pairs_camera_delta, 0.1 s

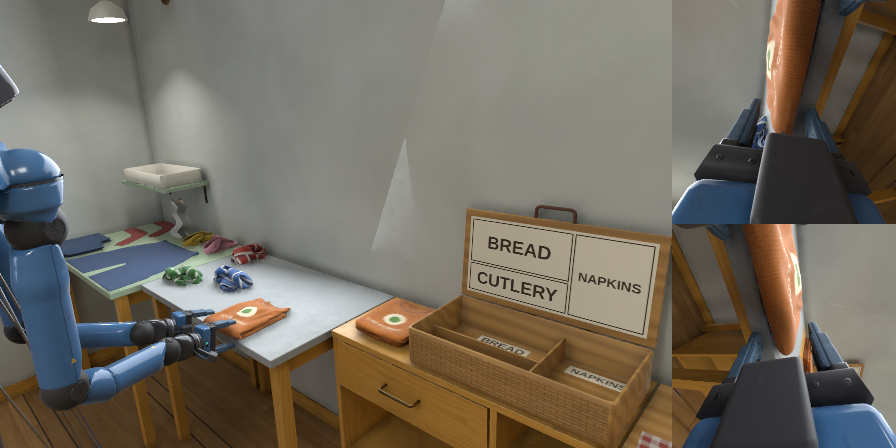R -338 352 1534, 63 -5 78, 6 -99 -11, 67. L -429 334 1623, 77 -2 64, -9 99 14, 65. Base. Camera 1547, -7 -96 -27

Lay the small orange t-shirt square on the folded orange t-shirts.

R: position x=+0 y=-3 z=+0 rotation rx=+0.1 ry=+0.0 rz=-0.1 grip=+1 | L: position x=+0 y=-2 z=+0 | base forward=+0 left=+0 turn_left=+0.0
